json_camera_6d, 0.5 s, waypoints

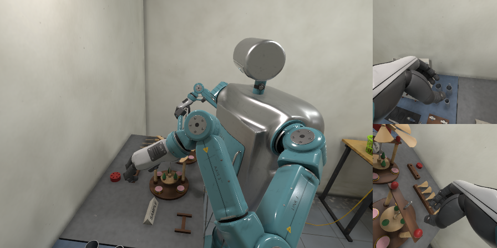R -24 -35 1262, -5 90 43, -95 9 -29, 25, tips 15 24 125, 21 63 126, 4 65 125. L -119 129 525, -31 60 74, 85 -18 50, 31, tips 15 -23 125, 22 -69 125, 4 -70 125. Base. Camera 784, 7 -89 -44
{"right": {"position": [-0.024, -0.035, 1.262], "rotation": [0.302, 0.424, -0.854, -0.952, 0.087, -0.293], "gripper": 0.025, "thumb": [0.015, 0.024, 0.125], "index": [0.021, 0.063, 0.126], "middle": [0.004, 0.065, 0.125]}, "left": {"position": [-0.119, 0.129, 0.525], "rotation": [-0.431, -0.782, 0.450, 0.847, -0.179, 0.500], "gripper": 0.031, "thumb": [0.015, -0.023, 0.125], "index": [0.022, -0.069, 0.125], "middle": [0.004, -0.070, 0.125]}, "base": [0.000, 0.000, 0.000]}

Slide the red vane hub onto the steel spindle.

{"right": {"position": [-0.172, -0.002, 1.150], "rotation": [0.527, 0.400, -0.750, -0.850, 0.262, -0.457], "gripper": 0.070, "thumb": [0.015, 0.004, 0.124], "index": [0.021, 0.088, 0.126], "middle": [0.004, 0.089, 0.125]}, "left": {"position": [-0.119, 0.129, 0.525], "rotation": [-0.431, -0.782, 0.450, 0.847, -0.180, 0.500], "gripper": 0.032, "thumb": [0.015, -0.023, 0.125], "index": [0.022, -0.070, 0.125], "middle": [0.004, -0.070, 0.125]}, "base": [0.000, 0.000, 0.000]}
